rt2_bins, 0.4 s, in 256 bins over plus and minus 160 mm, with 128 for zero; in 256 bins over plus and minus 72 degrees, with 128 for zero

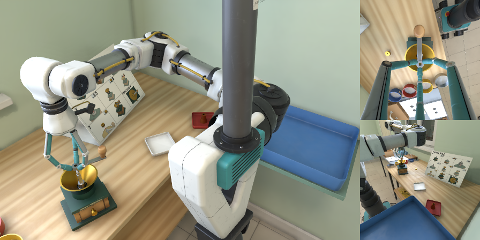R 420 173 198, 0 0 -100, -74 68 0, 16, tips 0 -14 198, 13 7 199, -13 7 198. Base. Camera -174 364 788, 54 -58 -61, -73 -68 0

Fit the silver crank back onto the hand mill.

0 129 127 121 128 127 127 253 128 128 128 127 128 128 128 128 128 128 128 128
